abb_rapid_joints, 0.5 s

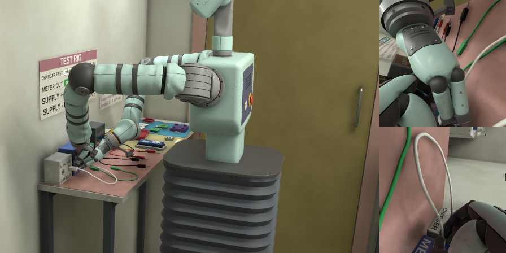R joints 84 28 -116 100 -1 -50 71, 472 27 38, 76 -1 -64, 1 100 0, 0, tips 16 31 90, 15 48 91, 5 36 62. L joints 90 36 -119 89 21 1 45, 485 26 38, 33 -7 -94, 2 100 -7, 3, tips 15 -28 91, 15 -49 92, 5 -38 53. Torso joints 335. Base. Camera -278 1605 651, 22 -94 -25, -97 -24 6
T_ROB_R: MoveAbsJ [84.0,27.6,-116.2,99.8,-0.9,-49.8,70.6], vmax, fine, tool0;
T_ROB_R: g_MoveTo 0.0;
T_ROB_R: Set_thumb [15.7,31.0,89.9];
T_ROB_R: Set_index [15.4,48.4,90.7];
T_ROB_R: Set_middle [5.4,36.4,62.0];
T_ROB_L: MoveAbsJ [90.1,36.2,-118.9,89.3,20.8,1.2,45.1], vmax, fine, tool0;
T_ROB_L: g_MoveTo 3.1;
T_ROB_L: Set_thumb [14.9,-27.7,90.6];
T_ROB_L: Set_index [15.4,-48.8,92.3];
T_ROB_L: Set_middle [5.5,-38.2,52.9];
Set_torso [334.7];
Set_base [0.0,0.0,0.0];

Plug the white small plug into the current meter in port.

T_ROB_R: MoveAbsJ [84.0,27.6,-116.1,97.5,-2.1,-47.4,70.5], vmax, fine, tool0;
T_ROB_R: Set_thumb [16.2,38.2,86.5];
T_ROB_R: Set_index [16.7,41.8,88.2];
T_ROB_R: Set_middle [5.4,36.4,59.5];
T_ROB_L: MoveAbsJ [90.2,35.8,-119.3,88.4,20.8,2.0,45.1], vmax, fine, tool0;
T_ROB_L: g_MoveTo 0.0;
T_ROB_L: Set_thumb [13.1,-35.3,86.5];
T_ROB_L: Set_index [16.8,-39.9,87.4];
T_ROB_L: Set_middle [5.5,-38.2,51.9];
Set_base [0.3,0.0,0.0];
